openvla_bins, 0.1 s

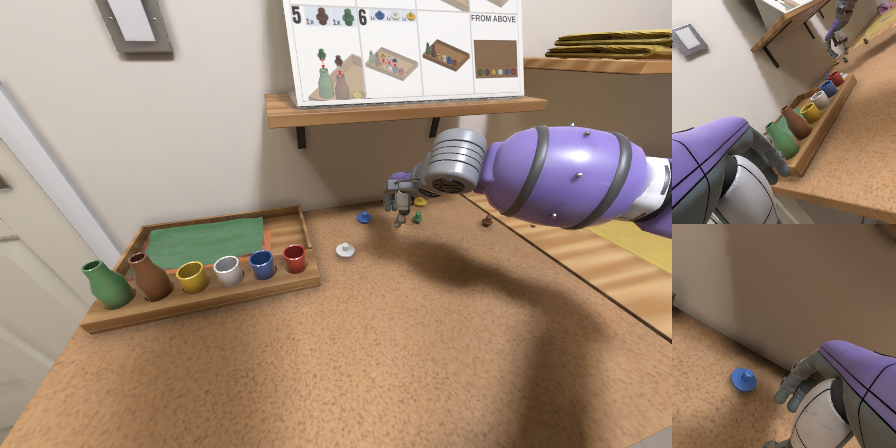R 134 -22 537, -2 70 72, -11 -71 69, 37, tips 15 22 124, 24 74 125, 6 74 125, -10 40 65. L -455 180 217, 16 58 80, -44 76 -47, 51, tips 15 -14 124, 21 -80 125, 4 -80 125, -13 -81 122. Base. Head -17 36. Camera 371, 0 -81 -59

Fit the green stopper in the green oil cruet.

138 125 136 127 131 130 96 128 128 128 128 128 128 128 128 128 128 128 129 128 128 128 128 128 128 136 128 128 128 128 128 128 128 128 128 128 128 128 128 128 128 128 128
